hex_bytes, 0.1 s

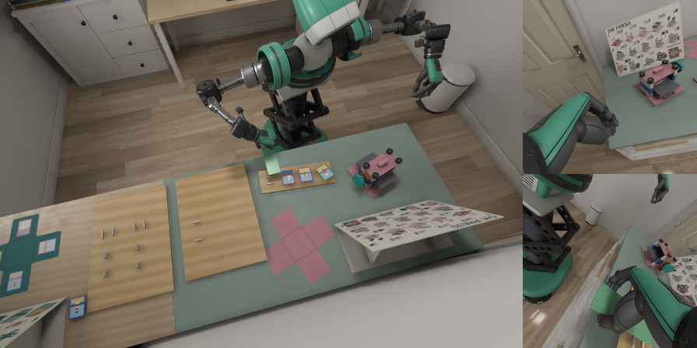R -11 949 600, 0 100 2, 97 0 25, 50, tips 15 15 124, 24 80 126, 6 80 125, -10 42 56, -22 42 51. L 608 807 747, -28 95 -13, -44 0 90, 0, tips 13 -43 124, 24 -50 125, 6 -53 125, -10 -41 60, -21 -40 55. Base. Camera 1021, -3 90 43, 100 4 0

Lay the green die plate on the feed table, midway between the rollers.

7ED9318018077FE7BEA06800800800800800800800800800800800800800800800800800800800800800FFF800800800800800800800800800800800800800800800800800800
